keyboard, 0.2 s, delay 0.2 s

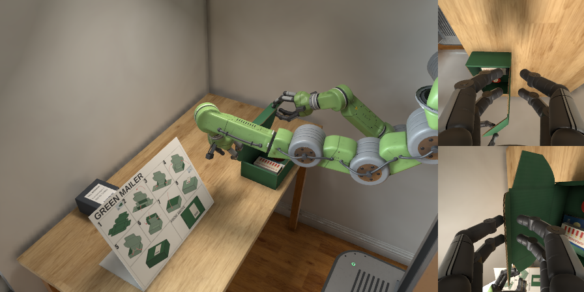R 225 780 1201, -74 47 48, 40 88 -25, 19, tips 18 -17 146, 18 17 146, -18 17 146, -18 -17 146. L 27 840 1013, 27 87 42, -84 0 55, 26, tips 19 21 147, 18 -21 147, -18 -21 147, -18 21 147. Base. Camera 1042, -1 63 78, 100 1 0

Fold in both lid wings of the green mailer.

R> d25 r12 s4 k2 l1 z7 thumb 0 -2 0 index 0 1 0 middle 0 2 0
